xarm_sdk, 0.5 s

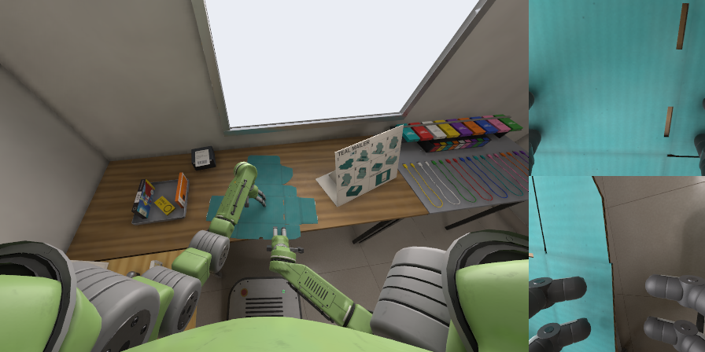R 324 -72 -3, 50 -4 -86, -86 5 -50, 41, tips 18 -29 130, 18 29 131, -18 29 131, -18 -29 131. L 516 62 14, 1 -1 -100, 6 100 0, 126, tips 19 77 145, 18 -75 146, -18 -74 146, -18 77 145. Base. Camera 101 -2 828, 58 -1 -82, -2 -100 0
right.set_servo_cartesian([323.9, -71.9, -2.5, -149.7, -0.4, -93.5])
right.set_gripper_position(278)
right.move_thumb(18.4, -28.8, 130.2)
right.move_index(18.4, 28.6, 130.9)
right.move_middle(-18.4, 28.5, 130.9)
right.move_ring(-18.4, -28.7, 130.8)
left.set_servo_cartesian([516.2, 62.3, 13.8, -179.7, 0.6, 176.8])
left.set_gripper_position(850)
left.move_thumb(18.6, 77.0, 145.4)
left.move_index(18.4, -75.1, 146.2)
left.move_middle(-18.4, -74.4, 146.3)
left.move_ring(-18.4, 77.0, 145.4)
base.move(0.0, 0.0, 0.0)

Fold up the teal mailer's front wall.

right.set_servo_cartesian([325.3, -72.8, -6.1, -149.7, -0.4, -93.5])
right.move_thumb(18.4, -28.9, 130.3)
right.move_index(18.4, 28.8, 131.0)
right.move_middle(-18.4, 28.8, 131.0)
right.move_ring(-18.4, -29.0, 130.9)
left.set_servo_cartesian([509.2, 51.4, 3.5, -180.0, -0.1, 176.7])
left.set_gripper_position(807)
left.move_thumb(17.6, 66.2, 149.6)
left.move_index(18.4, -71.3, 148.0)
left.move_middle(-18.4, -74.1, 146.5)
left.move_ring(-18.4, 66.8, 148.8)
base.move(-0.1, 0.0, 0.0)
